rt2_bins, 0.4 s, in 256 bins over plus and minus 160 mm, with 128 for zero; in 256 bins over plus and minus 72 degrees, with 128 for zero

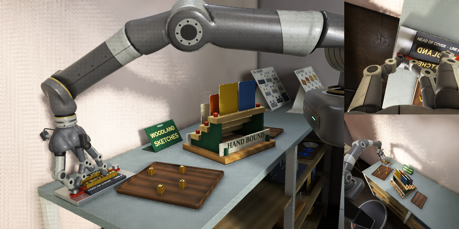R 800 68 935, 0 -2 -100, -19 -98 2, 0, tips 0 -13 176, 30 104 173, 0 9 178, -30 98 174. Base. Camera 293 763 1297, 27 -94 -21, -96 -26 -5

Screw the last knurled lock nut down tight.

0 128 130 130 128 129 118 231 128 120 130 128 138 120 128 140 131 128 143 118 128 128 128
